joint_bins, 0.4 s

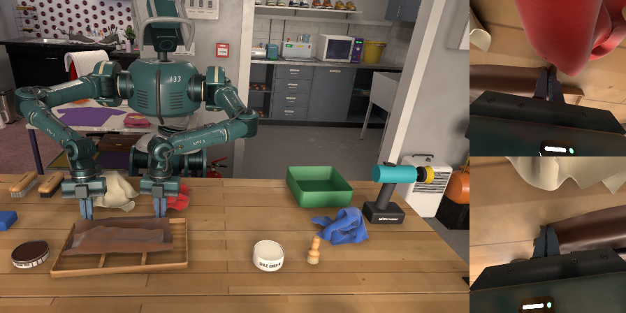R joints 90 31 -103 84 81 -66 47, 567 -140 15, 25 5 -97, -17 99 0, 2. L joints 83 20 -92 80 79 -81 58, 531 64 14, 11 -2 -99, 5 100 -1, 6. Torso joints 395. Base. Camera 1351 229 604, -90 5 -43, 3 100 6

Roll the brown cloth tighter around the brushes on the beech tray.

133 128 131 134 130 121 132 9 133 130 131 132 131 121 130 1 128 128 128 128
